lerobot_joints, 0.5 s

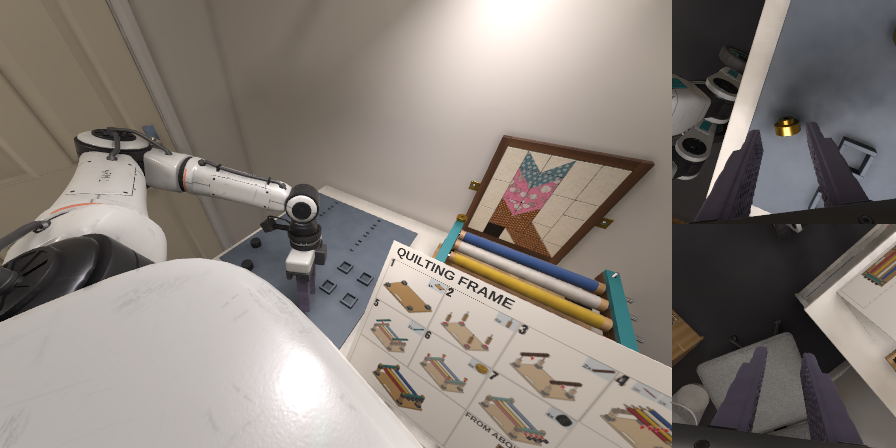R joints 134 78 -101 118 -65 113 -97, 321 -360 323, 0 0 -100, 61 79 0, 34. L joints 107 86 -127 127 89 -75 -10, 277 343 50, -14 -11 -98, 75 64 -18, 44. Torso joints 392. Base. Head 49 40. Camera 126 64 551, 50 58 -64, 75 -66 0
{"right_j1.pos": 134.0, "right_j2.pos": 77.5, "right_j3.pos": -100.5, "right_j4.pos": 118.1, "right_j5.pos": -65.3, "right_j6.pos": 113.4, "right_j7.pos": -97.2, "right_grip.pos": 27, "left_j1.pos": 107.0, "left_j2.pos": 86.4, "left_j3.pos": -127.3, "left_j4.pos": 127.2, "left_j5.pos": 88.7, "left_j6.pos": -75.0, "left_j7.pos": -10.0, "left_grip.pos": 34, "t1.pos": 392.1, "forward.pos": 0.0, "left.pos": 0.0, "turn_left.pos": 0.0, "pan.pos": 48.8, "tilt.pos": 40.1}

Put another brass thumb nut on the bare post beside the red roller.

{"right_j1.pos": 134.0, "right_j2.pos": 77.6, "right_j3.pos": -100.5, "right_j4.pos": 118.1, "right_j5.pos": -65.3, "right_j6.pos": 113.4, "right_j7.pos": -97.2, "right_grip.pos": 27, "left_j1.pos": 103.4, "left_j2.pos": 84.9, "left_j3.pos": -128.9, "left_j4.pos": 125.6, "left_j5.pos": 86.3, "left_j6.pos": -70.0, "left_j7.pos": -10.2, "left_grip.pos": 3, "t1.pos": 392.1, "forward.pos": 0.0, "left.pos": 0.0, "turn_left.pos": 0.0, "pan.pos": 48.7, "tilt.pos": 40.1}
